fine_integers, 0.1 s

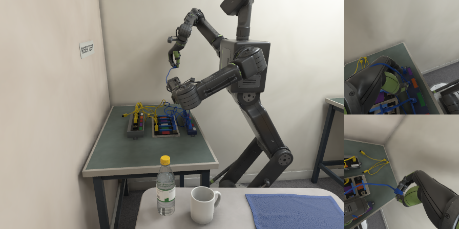R 349 -214 337, -16 -7 -98, 63 -78 -4, 12, tips 16 33 124, 23 61 125, 6 60 125, -10 43 56, -22 42 51. L 300 -123 101, -34 -10 -93, -11 99 -7, 17, tips 15 -25 124, 15 -71 125, 6 -44 77, -10 -40 66, -22 -39 59. Base. Camera 427 1213 553, -4 -94 -35, -100 4 -1
34885,-21393,33680,29371,10397,-2704,1226,1560,3305,12435,2332,6052,12493,576,6011,12452,-1040,4314,5568,-2233,4197,5094,29952,-12318,10136,1342,-27826,1198,1736,1517,-2512,12425,1467,-7133,12503,640,-4363,7715,-1014,-4027,6582,-2164,-3932,5925,0,0,0

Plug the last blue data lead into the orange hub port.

34898,-21387,33682,29370,10398,-2707,0,1698,4722,12013,2222,5296,12205,547,5379,12201,-1057,4333,5555,-2192,4203,5098,30605,-11443,14630,1324,-27819,1186,1570,1516,-2474,12385,1536,-6836,12503,639,-4264,7536,-1019,-4019,6551,-2141,-3935,5930,2,1,2
